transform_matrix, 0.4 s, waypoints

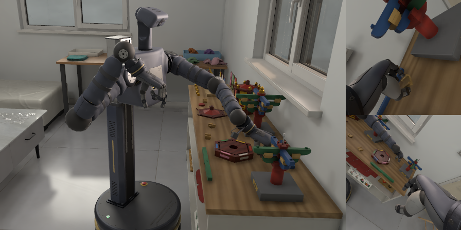R 341 -402 332, 1 0 -100, 83 56 0, 29, tips 15 16 125, 15 77 126, 7 43 74, -10 40 66, -22 39 59. L 720 -45 54, 23 26 -94, -97 13 -20, 17, tips 15 -23 124, 15 -66 125, 6 -43 72, -10 -40 63, -21 -39 57. Base. Camera 884 -1331 694, -42 84 -35, 89 46 3
right matrix: -0.562 0.827 0.005 0.341 0.827 0.562 -0.005 -0.402 -0.007 0.002 -1.000 0.332; gripper: 0.029; thumb: 0.015 0.016 0.125; index: 0.015 0.077 0.126; middle: 0.007 0.043 0.074; ring: -0.010 0.040 0.066; little: -0.022 0.039 0.059
left matrix: -0.068 -0.971 0.230 0.720 -0.956 0.129 0.263 -0.045 -0.285 -0.202 -0.937 0.054; gripper: 0.017; thumb: 0.015 -0.023 0.124; index: 0.015 -0.066 0.125; middle: 0.006 -0.043 0.072; ring: -0.010 -0.040 0.063; little: -0.021 -0.039 0.057
base: 0.000 0.000 0.000

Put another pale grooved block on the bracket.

right matrix: -0.562 0.827 0.006 0.340 0.827 0.562 -0.006 -0.401 -0.008 0.001 -1.000 0.332; little: -0.021 0.040 0.059
left matrix: -0.351 -0.889 0.295 0.686 -0.891 0.414 0.187 -0.033 -0.289 -0.197 -0.937 0.144; gripper: 0.002; thumb: 0.016 -0.033 0.122; index: 0.016 -0.057 0.123; middle: 0.007 -0.044 0.067; ring: -0.010 -0.040 0.058; little: -0.020 -0.039 0.054
